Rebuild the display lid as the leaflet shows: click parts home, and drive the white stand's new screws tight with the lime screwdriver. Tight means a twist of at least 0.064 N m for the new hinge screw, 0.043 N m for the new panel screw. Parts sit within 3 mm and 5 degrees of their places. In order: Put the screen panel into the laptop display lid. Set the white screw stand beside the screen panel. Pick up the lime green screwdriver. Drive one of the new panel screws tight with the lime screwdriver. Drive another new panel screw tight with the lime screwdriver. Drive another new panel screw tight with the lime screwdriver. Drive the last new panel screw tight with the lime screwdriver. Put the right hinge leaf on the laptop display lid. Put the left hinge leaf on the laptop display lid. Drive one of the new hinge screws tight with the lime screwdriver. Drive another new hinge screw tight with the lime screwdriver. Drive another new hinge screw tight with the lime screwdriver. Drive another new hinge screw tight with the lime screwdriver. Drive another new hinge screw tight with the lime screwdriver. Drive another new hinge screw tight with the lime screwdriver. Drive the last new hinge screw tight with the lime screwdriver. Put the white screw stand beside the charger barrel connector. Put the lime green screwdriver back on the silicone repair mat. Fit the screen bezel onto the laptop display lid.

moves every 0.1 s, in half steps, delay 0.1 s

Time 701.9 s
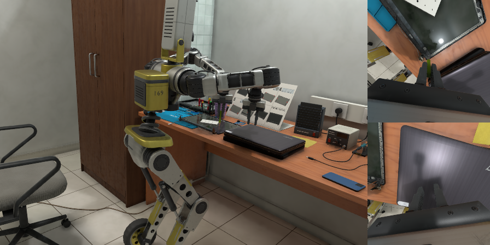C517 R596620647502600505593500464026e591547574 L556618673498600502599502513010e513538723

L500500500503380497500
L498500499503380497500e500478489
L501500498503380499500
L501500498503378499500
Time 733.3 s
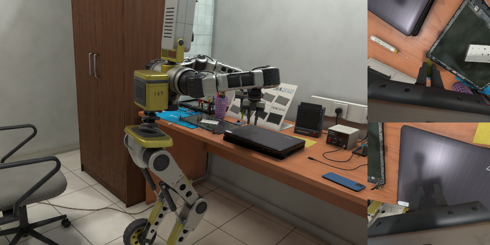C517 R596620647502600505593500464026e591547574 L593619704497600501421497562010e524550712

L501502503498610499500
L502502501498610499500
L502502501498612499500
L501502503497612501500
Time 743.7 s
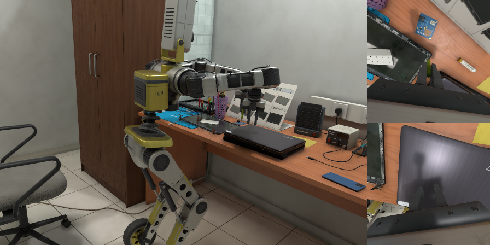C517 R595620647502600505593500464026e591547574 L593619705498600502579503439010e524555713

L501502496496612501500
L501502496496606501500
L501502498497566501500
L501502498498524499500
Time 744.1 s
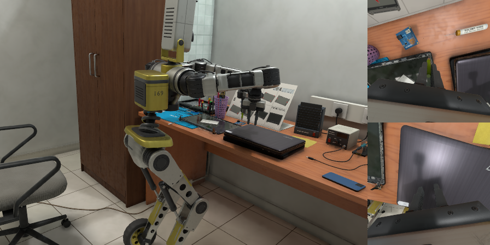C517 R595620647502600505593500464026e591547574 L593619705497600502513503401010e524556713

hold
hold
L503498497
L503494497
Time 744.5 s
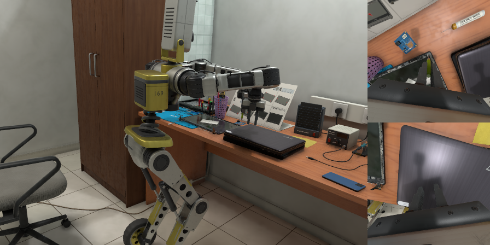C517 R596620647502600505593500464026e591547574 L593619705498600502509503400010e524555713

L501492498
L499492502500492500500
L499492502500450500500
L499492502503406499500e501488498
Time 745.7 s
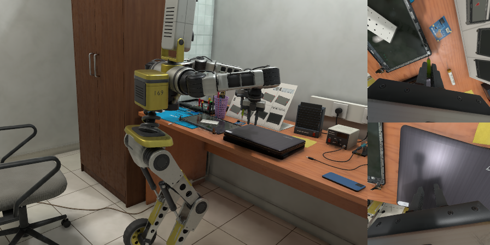C517 R596620647502600505593500464026e591547574 L593615705498600502594501533010e524551713

L500500500503378497500
L501498498501380496500
L498500499501380498500
L500500500503380499500
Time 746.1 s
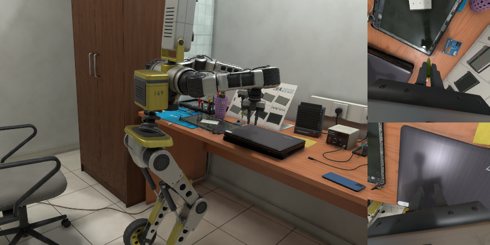C517 R596620647502600505593500464026e591547574 L593615704498600502533499594010e524549713

L501500498503380499500
L501500498503380497500
L500500500503378497500e502486494
L500500500503378499500
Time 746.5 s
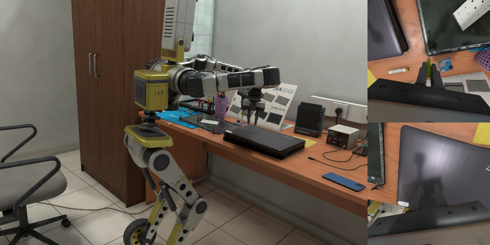C517 R596620647502600505593500464026e591547574 L593615704498600502447497585010e524547712

L500498500503380499500
L502500501503380499500
L502500501503380497500
L500500500503380497500
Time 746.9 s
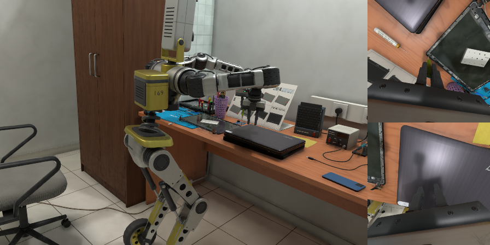C517 R596620647502600505593500464026e591547574 L594615704498600502401497510010e525546710

L500500500503380499500
L500500500501378498500
L500500500503378497500e502484490
L500500500503388497500
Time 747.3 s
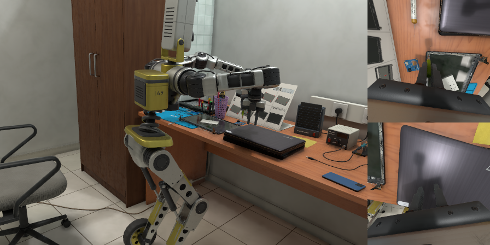C517 R596620647502600505593500464026e591547574 L594615704498600502430500428010e525543709

L500498500501430498500
hold
L499500502500496500500
hold
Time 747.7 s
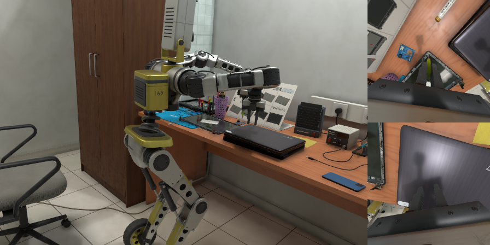C517 R596620647502600505593500464026e591547574 L594615704498600502466501406010e525542708

hold
L500502500
L502506501
L501508503
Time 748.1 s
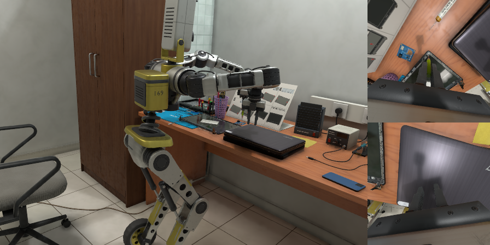C517 R596620647502600505593500464026e591547574 L594616705498600502466501406010e525543708

L500510500
L500510500
L500508500
L499502502
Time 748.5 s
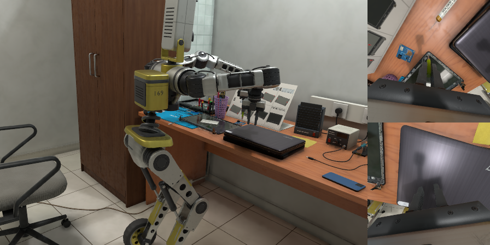C517 R596620647502600505593500464026e591547574 L594618705498600502466501406010e525544708

hold
hold
L500500500
L500502500
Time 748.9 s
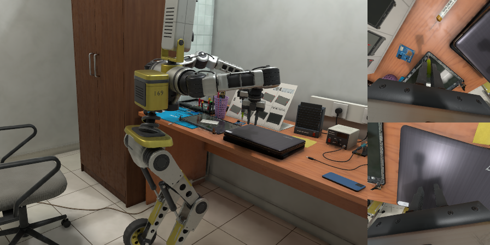C517 R596620647502600505593500464026e591547574 L594618705498600502466501406010e525544708

hold
hold
hold
L500502500
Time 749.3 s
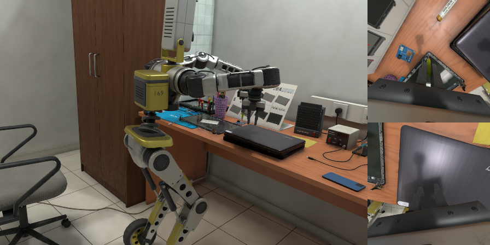C517 R596620647502600505593500464026e591547574 L594618705498600502466501406010e525544708

L500504500
hold
L500502500
hold
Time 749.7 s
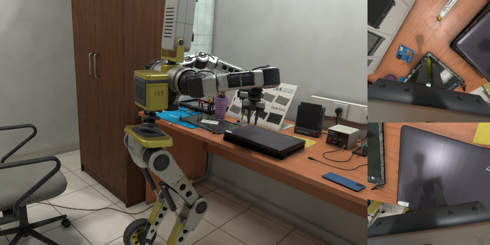C517 R596620647502600505593500464026e591547574 L594619705498600502466501406010e525544708

hold
L500502500
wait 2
L499504497499546502500
L499504497497592503500
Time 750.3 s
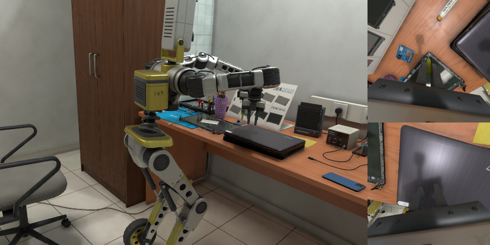C517 R596620647502600505593500464026e591547574 L594619705498600502462501407010e525545708

L498506499497610503500
L499506502497612501500
L501502503498612499500
L501502503500612500500
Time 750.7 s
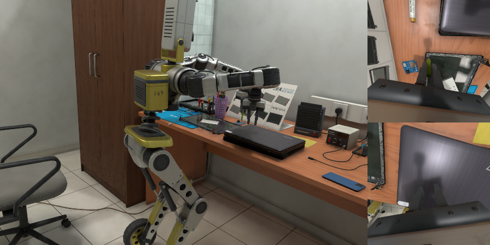C517 R595620647502600505593500464026e591547574 L593619704497600501407498463010e525547710

L500502500500612500500
L498502499497612501500
L500502500497612503500
L500502500497612503500
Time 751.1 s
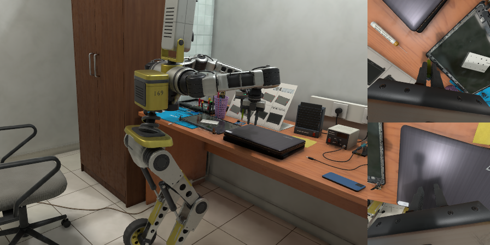C517 R596620647502600505593500464026e591547574 L593619705498600502411498545010e524549712

L498502499497612501500
L498502499497612501500
L500502500497612503500e500504500
L499502502497612503500
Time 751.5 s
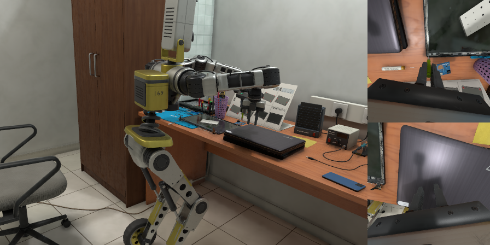C517 R595620647502600505593500464026e591547574 L593619705498600502473497596010e524550712

L499502502497612503500
L499502502497612503500
L500502500497612501500
L500502500497612501500
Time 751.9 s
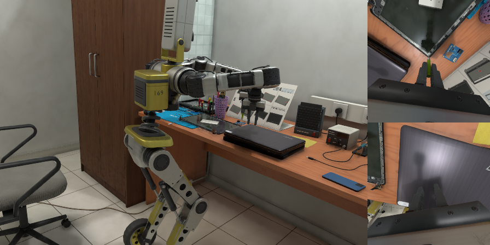C517 R596620647502600505593500464026e591547574 L593619705498600502554500584010e524552713

L500502500497612503500
L500502500497612503500
L500502500497612501500
L500502500497612501500
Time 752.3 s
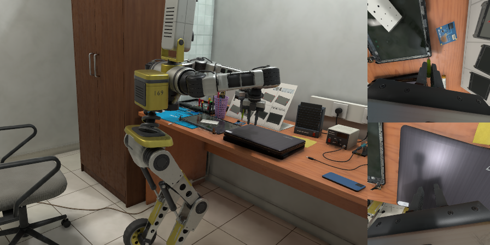C517 R596620647502600505593500464026e591547574 L593619705498600502599502517010e524553714

L500502500499612504500
L500502500499612504500
L500502500497612503500
L500502500497612503500
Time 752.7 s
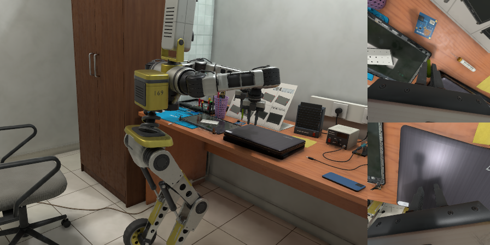C517 R596620647502600505593500464026e591547574 L593619705498600502579503438010e524555714

L500502500497612501500e500496500
L500502500497604501500
L500502500499566502500
hold
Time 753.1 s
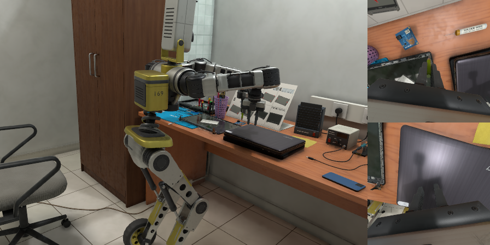C517 R596620647502600505593500464026e591547574 L593619705498600502513502401010e524555714

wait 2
L500498500
L500496500
L502492501500500500500
L502490501500492500500
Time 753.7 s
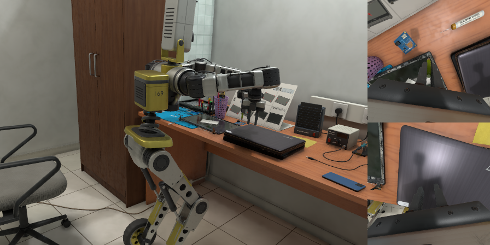C517 R596620647502600505593500464026e591547574 L593619705498600502509502400010e524554714

L501490498501450498500
L501492498503406499500
L499492502503384499500
L499494502503380497500
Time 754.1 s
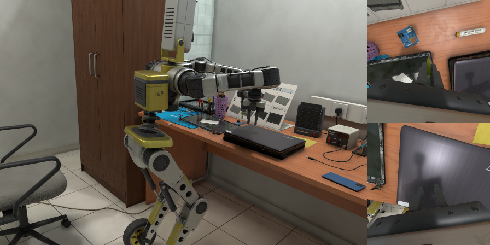C517 R596620647502600505593500464026e591547574 L594617705498600502553503415010e524553713

L497494501503380497500
L498494499501380496500
L500496500501380496500
L500498500503380499500
